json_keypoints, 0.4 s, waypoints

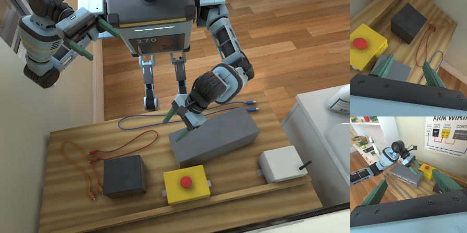R 421 -145 430, 55 75 -37, 82 -57 7, 110. L 617 39 205, 20 -60 -77, -88 -45 13, 72. Base. Camera 964 61 869, -51 -1 -86, 8 99 -6
{"right": {"points": [354.2, -234.5, 474.6, 367.5, -107.6, 426.2, 473.7, -182.0, 434.7]}, "left": {"points": [593.6, 111.3, 298.5, 576.6, 18.2, 211.5, 657.6, 60.1, 199.5]}, "base": [0.0, 0.0, 0.000]}

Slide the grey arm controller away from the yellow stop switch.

{"right": {"points": [354.2, -234.8, 474.6, 367.4, -107.8, 426.2, 473.7, -182.2, 434.8]}, "left": {"points": [639.3, 45.4, 254.5, 612.5, -23.5, 149.4, 700.5, 3.3, 149.6]}}
